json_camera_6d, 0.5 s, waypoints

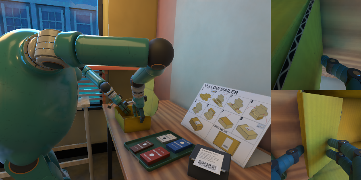R 22 156 870, 5 86 50, -37 -45 81, 41, tips 0 -30 146, 12 30 147, -12 27 147. L -52 154 1078, 66 74 17, -19 -6 98, 3, tips 0 16 144, 12 -5 145, -12 -4 145. Base. Camera 401, 3 -98 -20
{"right": {"position": [0.022, 0.156, 0.870], "rotation": [-0.928, 0.222, -0.298, -0.369, -0.453, 0.812], "gripper": 0.041, "thumb": [0.000, -0.030, 0.146], "index": [0.012, 0.030, 0.147], "middle": [-0.012, 0.027, 0.147]}, "left": {"position": [-0.052, 0.154, 1.078], "rotation": [-0.731, 0.675, -0.097, -0.186, -0.061, 0.981], "gripper": 0.003, "thumb": [0.000, 0.016, 0.144], "index": [0.012, -0.005, 0.145], "middle": [-0.012, -0.004, 0.145]}, "base": [0.000, 0.000, 0.000]}

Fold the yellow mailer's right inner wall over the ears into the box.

{"right": {"position": [0.022, 0.180, 0.873], "rotation": [-0.897, 0.357, -0.259, -0.344, -0.200, 0.917], "gripper": 0.029, "thumb": [0.000, -0.022, 0.144], "index": [0.012, 0.026, 0.146], "middle": [-0.012, 0.021, 0.146]}, "left": {"position": [-0.052, 0.156, 1.078], "rotation": [-0.733, 0.673, -0.099, -0.187, -0.059, 0.980], "gripper": 0.000, "thumb": [0.000, -0.010, 0.130], "index": [0.012, 0.013, 0.136], "middle": [-0.012, 0.019, 0.131]}, "base": [0.000, 0.000, 0.000]}
